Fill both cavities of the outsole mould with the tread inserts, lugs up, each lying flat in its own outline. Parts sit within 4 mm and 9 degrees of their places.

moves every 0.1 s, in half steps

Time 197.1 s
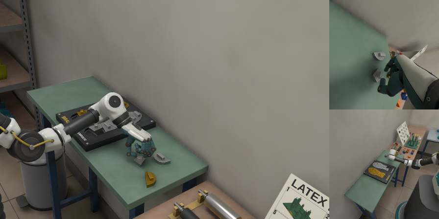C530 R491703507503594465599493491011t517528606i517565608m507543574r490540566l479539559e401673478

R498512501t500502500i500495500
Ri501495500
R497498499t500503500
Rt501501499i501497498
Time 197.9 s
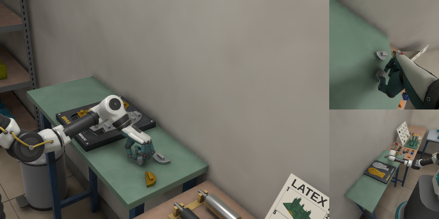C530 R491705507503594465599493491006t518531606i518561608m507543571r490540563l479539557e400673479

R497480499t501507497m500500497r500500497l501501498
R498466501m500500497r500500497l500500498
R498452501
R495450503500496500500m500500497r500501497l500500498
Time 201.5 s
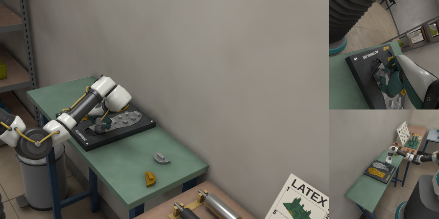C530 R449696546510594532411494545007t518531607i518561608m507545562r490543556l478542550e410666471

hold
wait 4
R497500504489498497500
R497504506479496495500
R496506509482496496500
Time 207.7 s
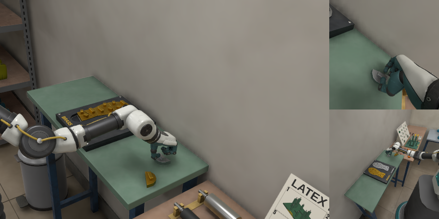C530 R510704513505600504577493564006t517531607i518561608m506543574r490540566l479540559e416658463

R497510499t500501500i500494500
R497502499t500497500i501494500
Ri501494499
Rt500501499i500498498r500500499
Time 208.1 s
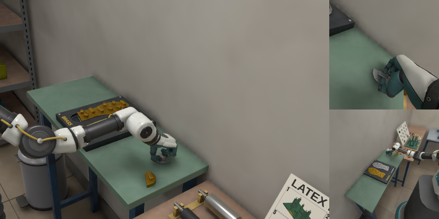C530 R511706513505600504577493564005t517529607i519555608m506543574r490540566l479540559e416658464

Rt500506498i500498497m500500498r500501498l500500499
Rt501509497i501496497m500500497r500500497l500500497
Rt501506497i501495497m500500497r500500497
Rt500506498i501493497m500500497r500500497l501501498
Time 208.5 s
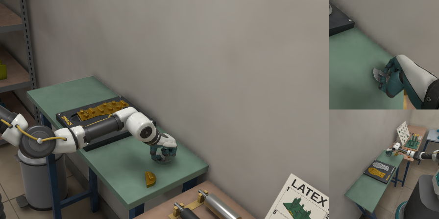C530 R511706513505600504577493564002t518533606i519557608m506543571r490540563l478540557e416659464

Rt500505497m500500497r500500497l501501498
R496486500m500500497r500500497l501501498
R496474500
R497458499m500500497r500501497l500500498
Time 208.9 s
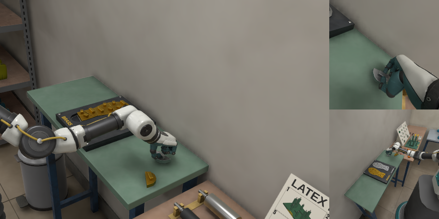C530 R511703513505600504577493564002t518533607i518557608m506543568r490540560l479541554e416658463

R495450498
R482452505m500500497r500501497l500500498
R467462511
R442476523m500501498r500501499l500501498
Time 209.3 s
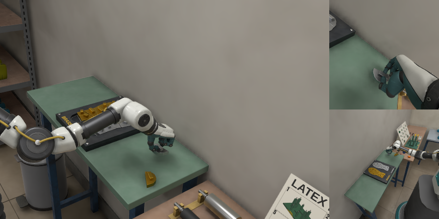C530 R507696515505600504577493563002t518533607i518557608m506543564r490541557l479541552e416657459

R421486530500502500500
R399492540
R387494544m500501499r499501499
R382490547
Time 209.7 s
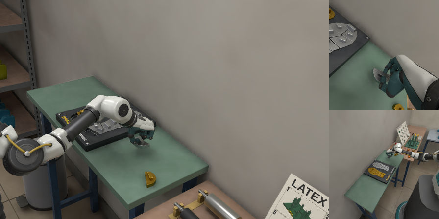C530 R487695522506600504578493563003t518533607i518557608m506545563r490542556l478542551e409663452

R382488547499502503500
R385484547
R385484547
R383488548
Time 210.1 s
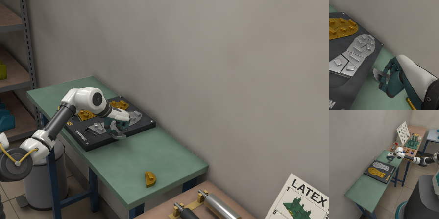C530 R465692531505600504578494562003t518533607i518557608m506545563r490542556l478542551e399673454

R383494548501500502500
R393502545
R406508540499502503500
R430512530
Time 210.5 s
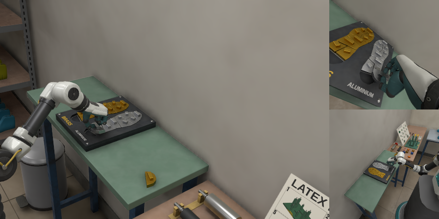C530 R445693540504600504579494561003t518533607i518557608m506545563r490542556l478542551e381684468

R452512522
R475514509
R490512503
R497508499
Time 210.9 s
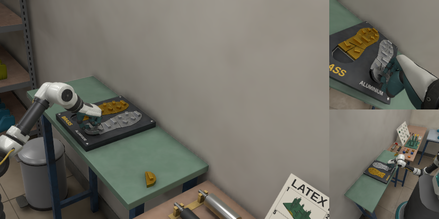C530 R441696541504600504579495561003t518533607i518557608m506545563r490542556l478542551e373687473

R498502501
hold
hold
hold
hold
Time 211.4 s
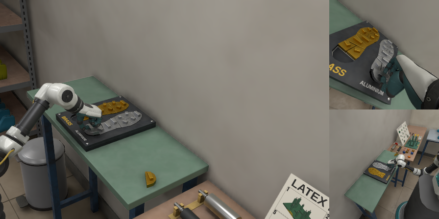C530 R441697542504600504579495561003t518533607i518557608m506545563r490542556l478542551e372687473

hold
R498500505491500500500
R498504508484500500500
R498506508
R498506505493500499500
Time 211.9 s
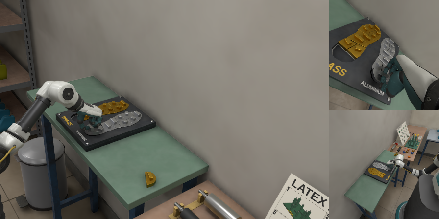C530 R441698542504600497579499561003t518533607i518557608m506545563r490542556l478542551e371687478

R497502504
R495500507500500500500
R496500505508500498500
R496504502512500498500
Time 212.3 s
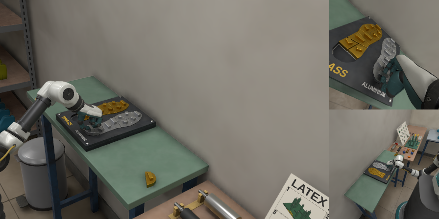C530 R441699543504600496579499561003t518533607i518557608m506545563r490542556l478542551e370687479

R495506496512500498500
R495506496511500499500
R496504497
R497502499
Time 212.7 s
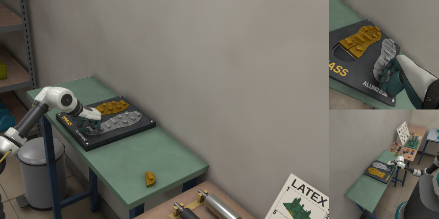C530 R440701543505600504579494561003t518533607i518557608m506545563r490542556l478542551e369688473

hold
hold
hold
Rt500503498i501496498
Rt499500500i500499500
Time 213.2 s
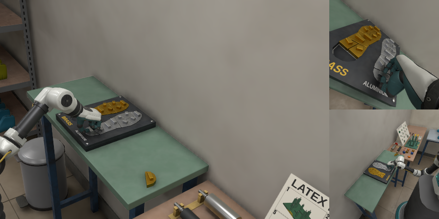C530 R440701543505600505579493561003t518533607i518557608m506545563r490542556l478542551e369688473

R498494501t500498500i500502500
R497490499t500495501i499504499
R496482500t499489499i498513499m500499503r500499502l500499501
R496478497t499483501i498520499m500499506r501497503l501498505
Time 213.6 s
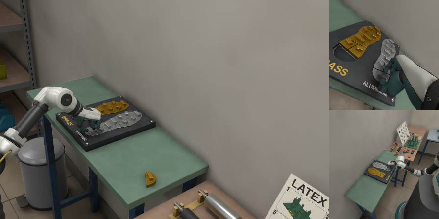C530 R440700542505600504579493561012t517527607i518563608m506545563r490542556l478541551e369688473

R505476493500508500500t498489500i498516500r500499506l500499504
R517478481500518500500i499508500m500500506r500499504l501498504
R535482467500532500500m500500505r500500503l500499504
R551488451500544500500t501500500m500499505r500500502l501499504
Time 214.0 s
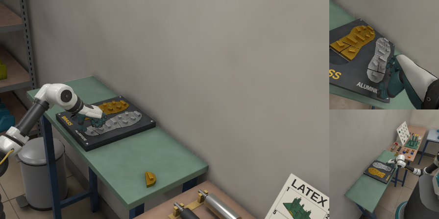C530 R444696539505600504585493552030t515516607i516578608m506544571r490540562l479539556e373687472

R563492440500556500500r500500502
R570494432500564500500r500500502
R571496429499568498500r500500502
R574496427497570499500r500500502
